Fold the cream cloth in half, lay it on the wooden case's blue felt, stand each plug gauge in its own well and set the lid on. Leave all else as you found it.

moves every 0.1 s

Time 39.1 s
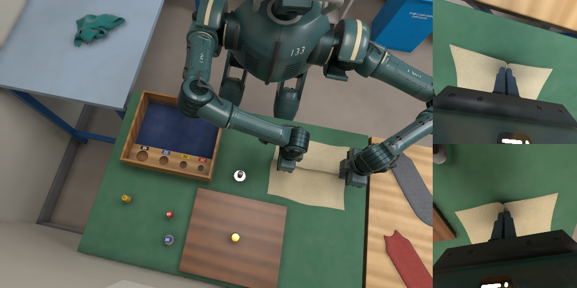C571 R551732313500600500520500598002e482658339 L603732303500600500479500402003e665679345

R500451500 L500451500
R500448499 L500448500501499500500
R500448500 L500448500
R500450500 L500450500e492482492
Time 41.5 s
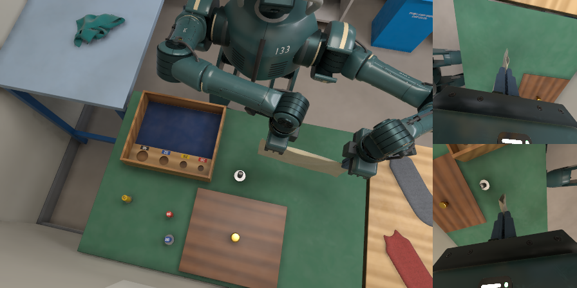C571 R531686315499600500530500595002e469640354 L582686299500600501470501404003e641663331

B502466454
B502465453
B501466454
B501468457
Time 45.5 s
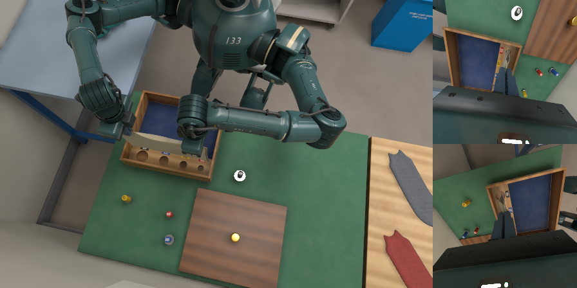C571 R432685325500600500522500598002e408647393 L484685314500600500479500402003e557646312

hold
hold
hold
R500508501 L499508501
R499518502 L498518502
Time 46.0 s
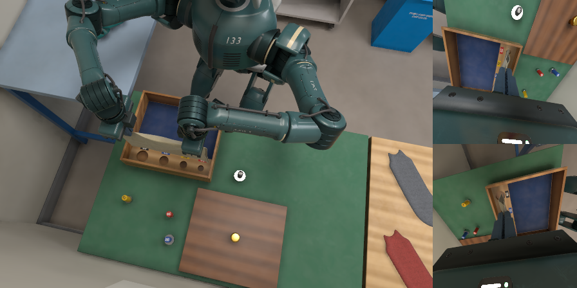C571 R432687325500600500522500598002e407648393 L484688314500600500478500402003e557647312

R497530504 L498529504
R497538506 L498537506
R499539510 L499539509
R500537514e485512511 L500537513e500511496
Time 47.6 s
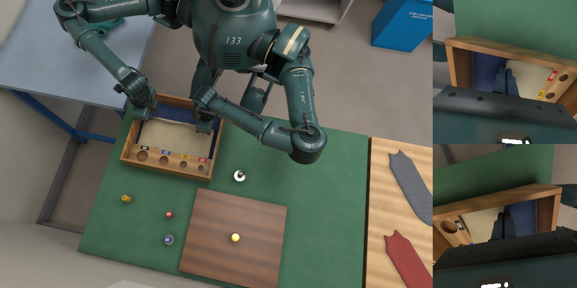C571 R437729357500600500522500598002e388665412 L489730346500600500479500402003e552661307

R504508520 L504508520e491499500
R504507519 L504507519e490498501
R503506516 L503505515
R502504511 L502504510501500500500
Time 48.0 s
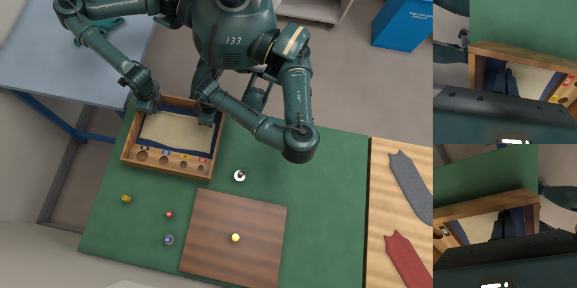C571 R438732364500600500522500598002e386666416 L491732353500600499479500402003e548661307

R502502505 L501502506
hold
R500500500 L500500500
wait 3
R500500500500500500518 L500500500500500500518
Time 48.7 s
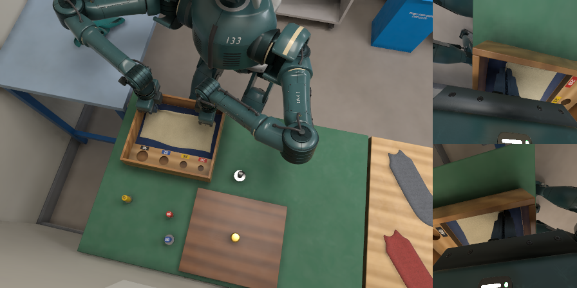C571 R439732365500600500522500598002e386666417 L491733354500600500479500402003e547662307

hold
hold
hold
hold
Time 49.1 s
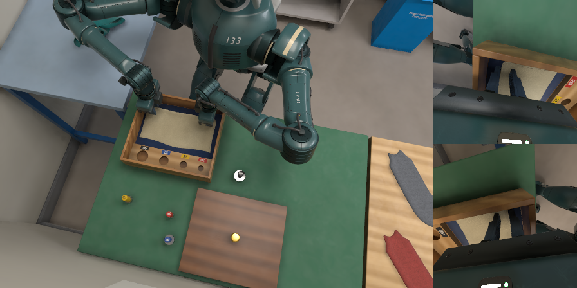C571 R439732365500600500522500598020e386666417 L491733354500600500479500402021e547662307

hold
R500496500 L500496500
R500489500 L500487500
R500478500 L500475500
R500467500e502482505 L501463499499501500500
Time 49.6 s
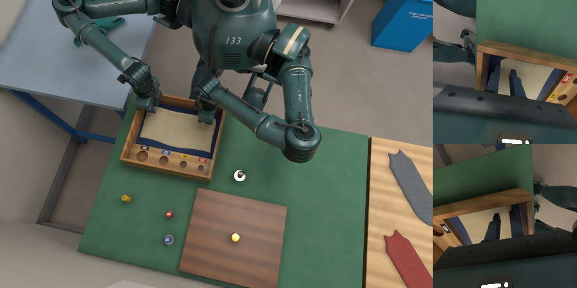C571 R439727365500600500522500598020e386664417 L491727354500600500479500402021e549659308

R499458501e503478507 L503457495498504499520
R497452502e503478508 L508459487497509496500
R491454505e501482514 L511468479496513495500
R482462511 L513480474495515494500
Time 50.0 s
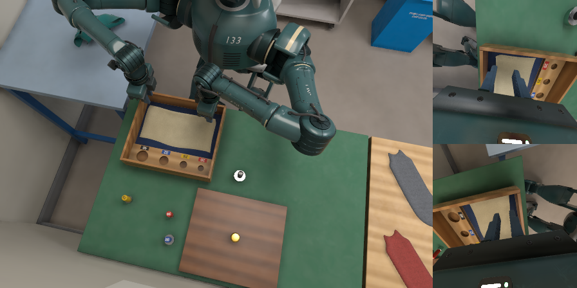C571 R437709366500600500522500598020e387655422 L494711349503600496467497406038e554651310

R472474517 L514490472494517494500
R463486523 L514496472494517494500
R458495526 L514499471493517493500
R456499527 L514500472493517493500e513501500
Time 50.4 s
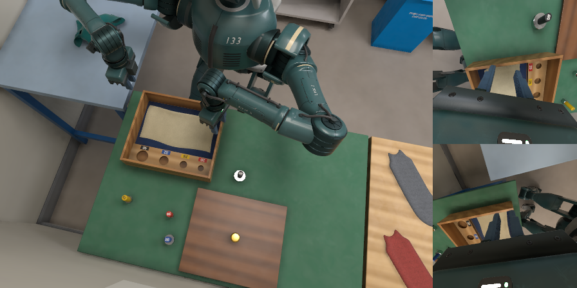C571 R423701375500600500522500598020e383658438 L500708337510599486445494417041e561653310

R455500527 L514500472494517494500e515501501
R455501527 L514499472494517494500
R457500526 L514499471493517494500
R459500525 L514499472493517493500
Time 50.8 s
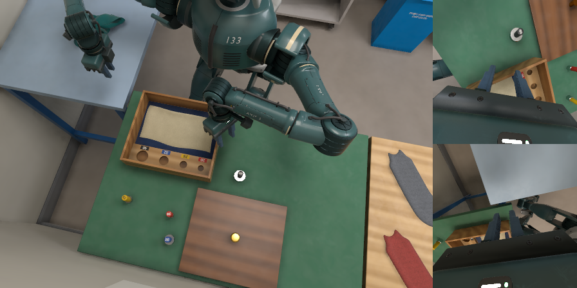C571 R404701387501600500522500598020e382665456 L505708325513596474425493434041e567654310

R463500522 L514500472494517493500
R468500519 L513499472494517494500
R473500516 L512500472494517494500
R478500513 L512502473494516494500
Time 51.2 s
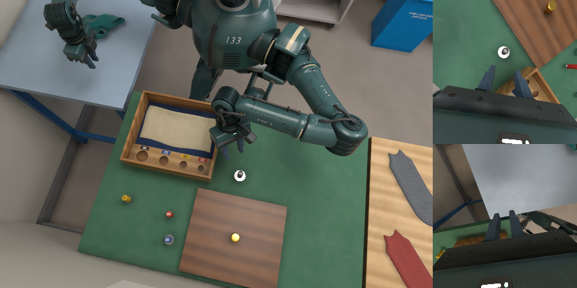C571 R390701396500600500522500598020e384670466 L511708313513592463411495456041e575657311

R483500510 L511506475494515495500
R489500507 L510509479495513495500
R493500504 L508513483496510496500
L505518488497507498500
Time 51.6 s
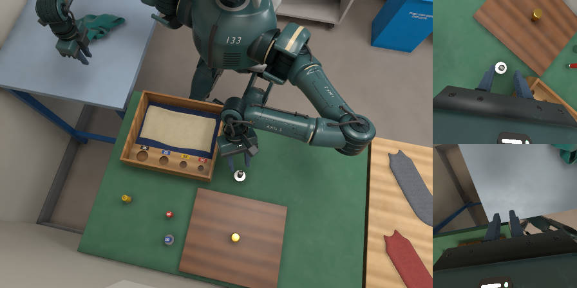C571 R385701399500600500522500598020e385671469 L515712304512588455404499474041e581661312

L503518492498505499500
L501515497
L500509500
hold
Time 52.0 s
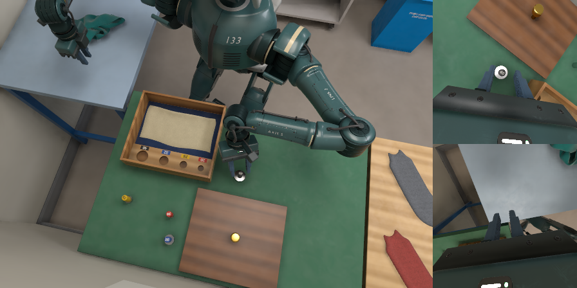C571 R385701399500600500522500598020e385671469 L516718302511587453402500478041e583664312

hold
L500500500
hold
L501504500
L502512500e502502500
L503519500e500504500
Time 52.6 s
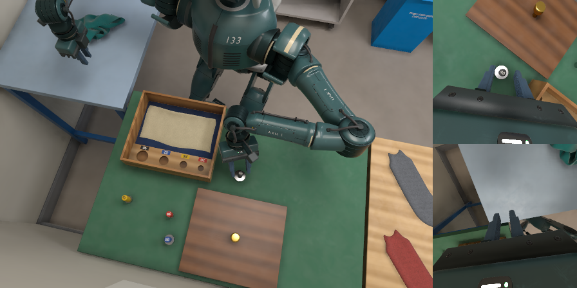C571 R385701399500600500522500598020e385671469 L516720302510588453402500478041e583664312

L502522500
L501520500
L500515500
L500509500
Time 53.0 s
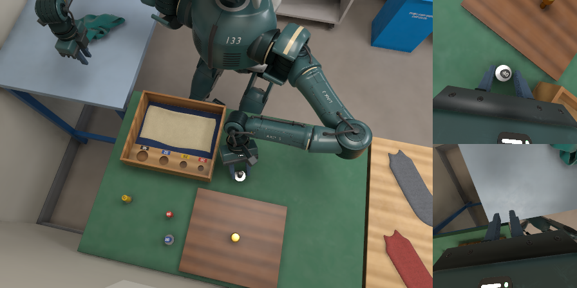C571 R385701399500600500522500598020e385671469 L517728302511588453402500478041e583667311

L500504500
hold
hold
L500500500500500499460
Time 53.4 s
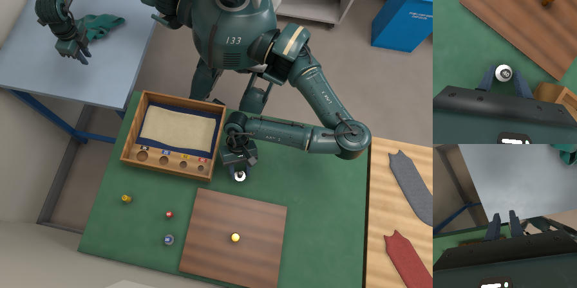C571 R385701399500600500522500598020e385671469 L517729302511588453403500478041e583668311

hold
L500500500500500500500
hold
hold
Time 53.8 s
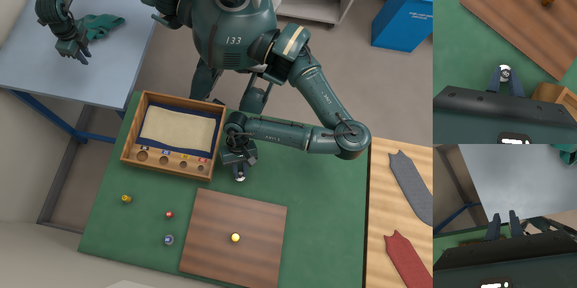C571 R385701399500600500522500598020e385671469 L517729302511587453402500478018e582668311

hold
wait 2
L500491500
L500480500
L499466500
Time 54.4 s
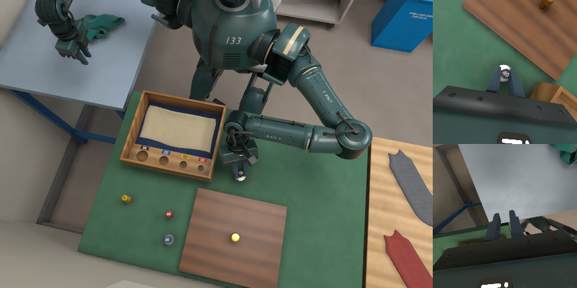C571 R385701399500600500522500598020e385671469 L517727302511588453402500478017e583666311

L498457501
L490454503500501500500
L479458505500503500500e481476499
L464471507500506500500e466476496
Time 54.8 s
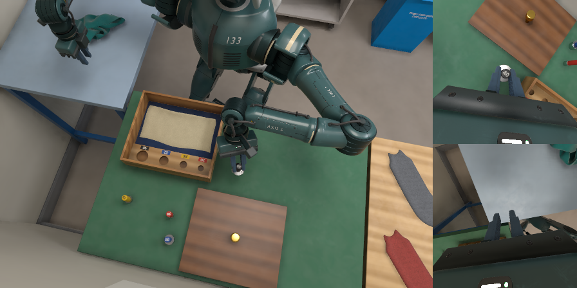C571 R385701399500600500522500598020e385671469 L513708303510588453402500480017e580658312

L453483509500507500500
L447494511500508500500
L444498512500508500500
L444500512500509500500
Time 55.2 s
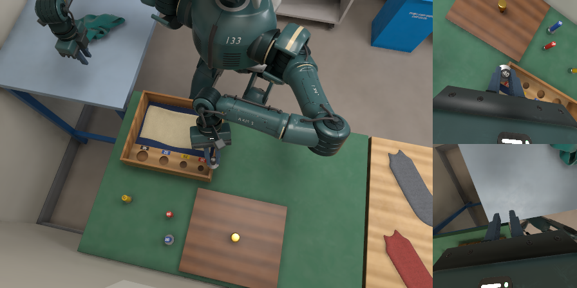C571 R385701399500600500522500598020e385671469 L494704307506588452401501489017e559653310

L443500512499509501500
L444500511499508501500e451496506
L444499511500508501500e452496510
L444499512500509500500e453499512
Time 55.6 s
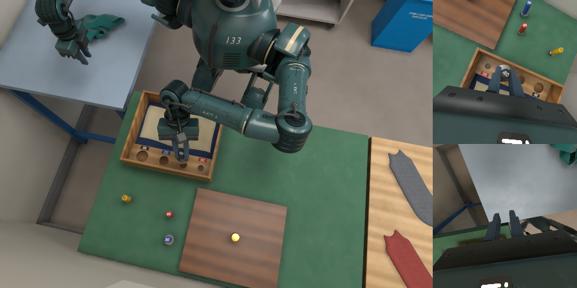C571 R385701399500600500522500598020e385671469 L467704312499588452400500502017e538651312

L444500512500509500500e454502514
L444501511499509501500e456504516
L446502510499508501500e458505519
L454508509500507501500e465508517
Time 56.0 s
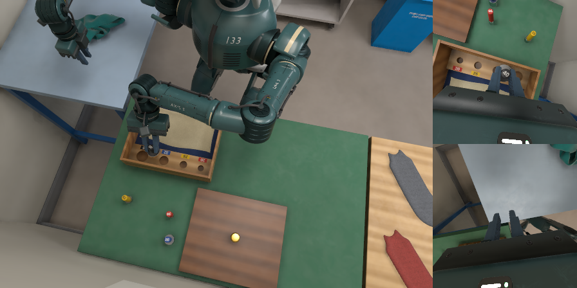C571 R385701399500600500522500598020e385671469 L444704317493588452401501515017e518652319

L464515507500506500500
L476523504
L485527502499502501500
L492528500
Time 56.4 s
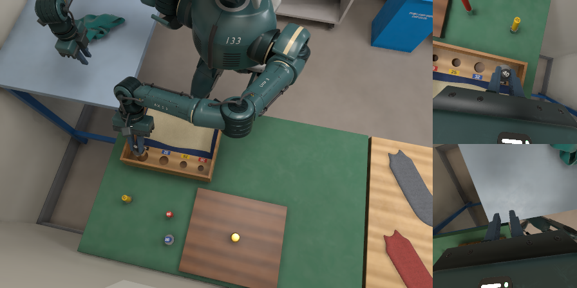C571 R385701399500600500522500598020e385671469 L433713320491588453402501520017e509658323

L497525500
L500518500
L500512500500501500500
hold
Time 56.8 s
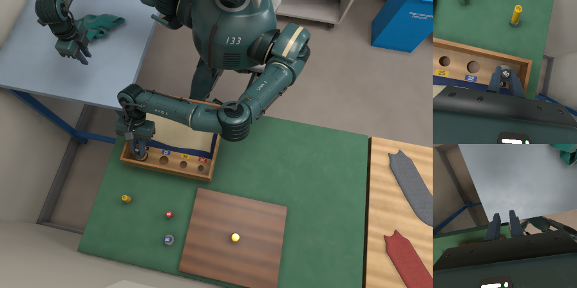C571 R385701399500600500522500598020e385671469 L432721320490587452402500521017e508663323

hold
hold
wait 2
L500501500
L500503500
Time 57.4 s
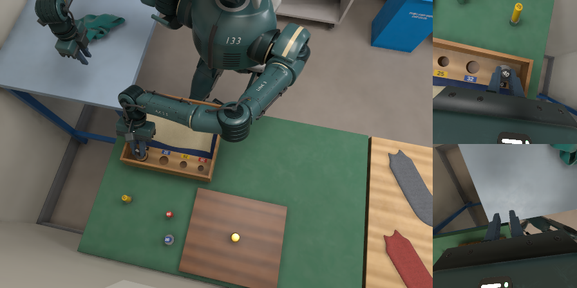C571 R385701399500600500522500598020e385671469 L432722320490587453402500521017e508663323

L501505500
L500506500
L500506500
L500505501
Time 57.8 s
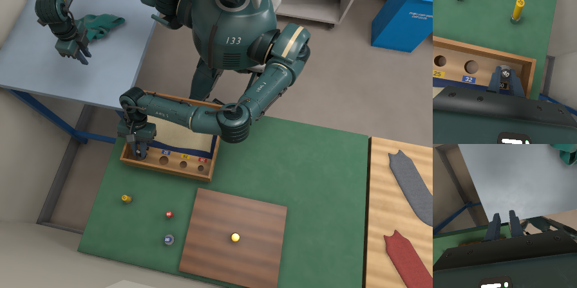C571 R385701399500600500522500598020e385671469 L432725319490587453402500521017e507664322

L500505501
L500505500
L500505500
L500505500
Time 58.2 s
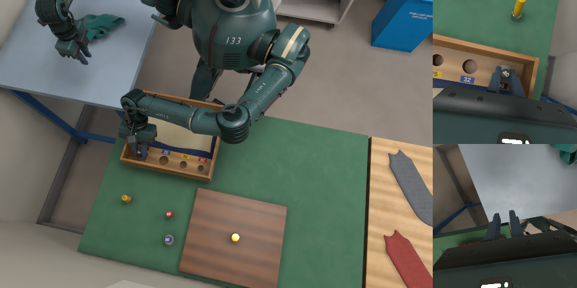C571 R385701399500600500522500598020e385671469 L432727320490587453402500521017e507666322

L500505500
hold
hold
L500500500
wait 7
L500500500500500500514
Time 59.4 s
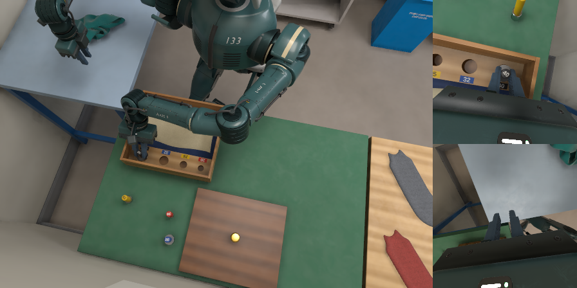C571 R385701399500600500522500598020e385671469 L432728320490587453402500521017e507666322

L500500500500500500513
hold
hold
hold
L500495500
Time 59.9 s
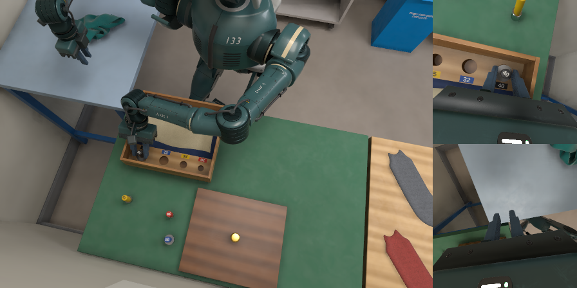C571 R385701399500600500522500598020e385671469 L432728320490587453402500521030e507666322

L501488499
L500476498
L499465497500500500510
L497461488499502500500
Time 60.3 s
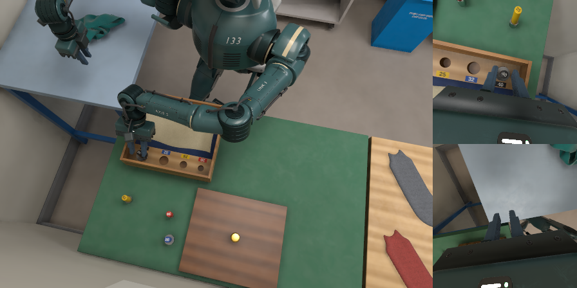C571 R385701399500600500522500598020e385671469 L432718319490587452402500521033e508662323

L493465476498505501500
R500500500 L489476462497508501500
L487488453496510501500
L486497449495510501500e505505496
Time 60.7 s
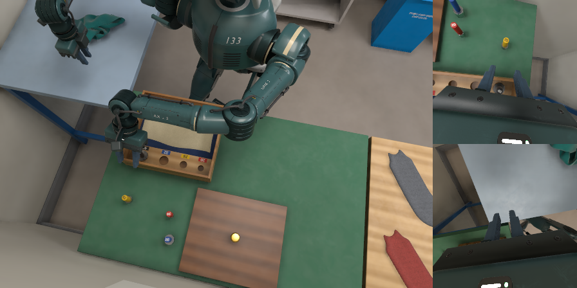C571 R385701399500600500522500598020e385671469 L427708305483585451405500532040e511659322

L486501450495510502500e501506497
L487506457496509502500
L490513466496507501500
L493518476497505501500
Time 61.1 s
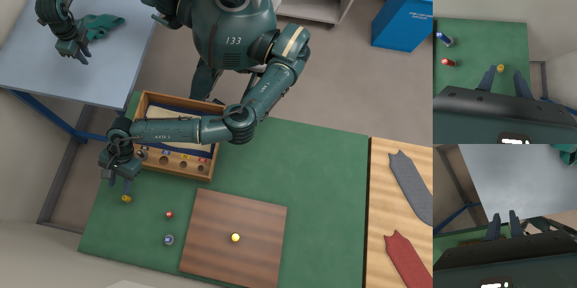C571 R385701399500600500522500598020e385671469 L422710286476582448410500543040e510663321

L495521486498503501500
L497518494
L499514499
L500508501
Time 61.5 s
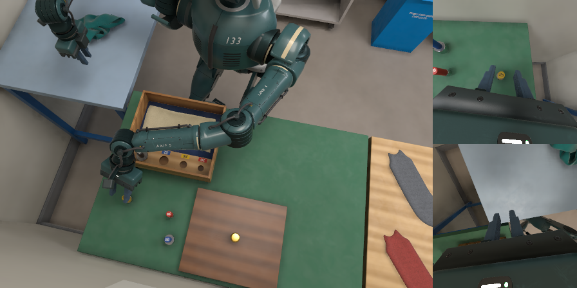C571 R385701399500600500522500598020e385671469 L421717282474581448411500545040e510668320

L500503500
hold
hold
L501508499
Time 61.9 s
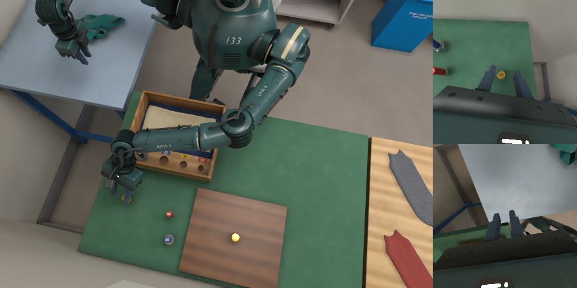C571 R385701399500600500522500598020e385671469 L421718282473581448411500545040e510668320

L502516498
L502522498
L501522499
L501518500
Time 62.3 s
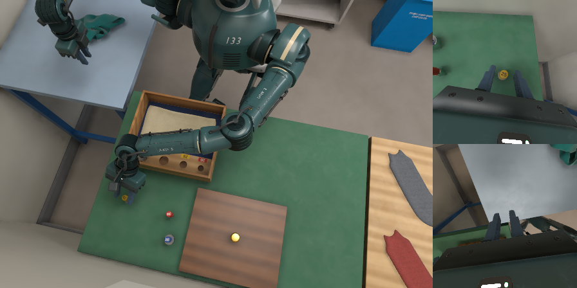C571 R385701399500600500522500598020e385671469 L422726282473581448411500545040e510672319

L501513500
L500506500
hold
hold
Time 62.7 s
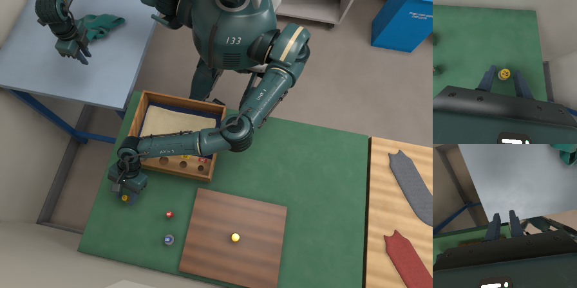C571 R385701399500600500522500598020e385671469 L422729282473581448411500545040e510674319

L500500500500500500460
hold
hold
hold
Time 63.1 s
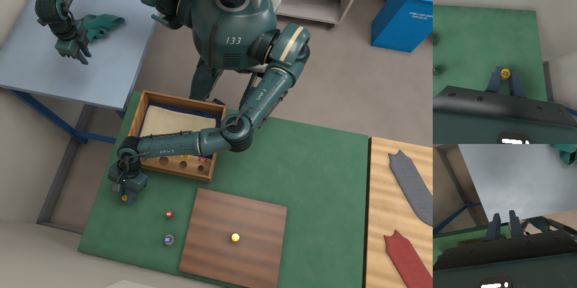C571 R385701399500600500522500598020e385671469 L422729282473581448411500545018e510674319

hold
hold
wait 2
L500492500
L500483500
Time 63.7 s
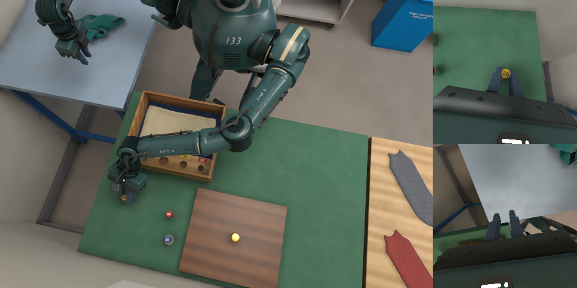C571 R385701399500600500522500598020e385671469 L422727282473581448411500545017e510674319

L500470500e502483501
L501461501e503476502
L506456504
L513457508500498500500
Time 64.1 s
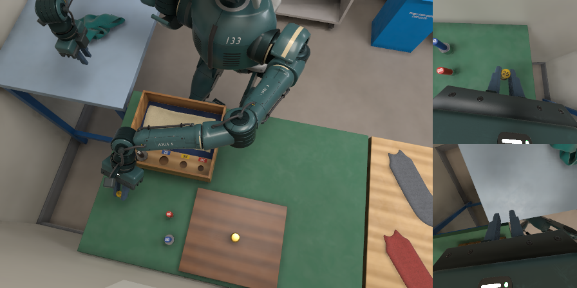C571 R385701399500600500522500598020e385671469 L423711283473581447411500545017e512665319

L524467515500496500500
L533479522500494500500
L540490526500493500500
L544497527501493500500e532486490
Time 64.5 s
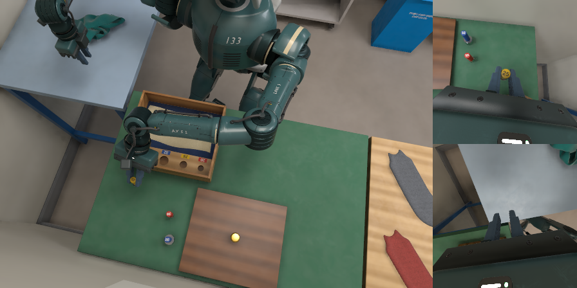C571 R385701399500600500522500598020e385671469 L435703291477580445408500539017e523657315

L545501528501493500500e530488492
L545502529500492499500e528489494
L545503529500492499500
L543505528501492499500
